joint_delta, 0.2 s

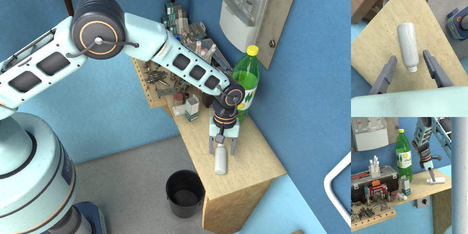R joints 5 55 -9 77 -13 50 -65, 665 -176 35, -7 -28 -96, -90 43 -6, 58. Torso joints 309. Camera 369 -553 798, 21 58 -79, 94 -33 0

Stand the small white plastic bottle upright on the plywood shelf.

R506520500500498479501500
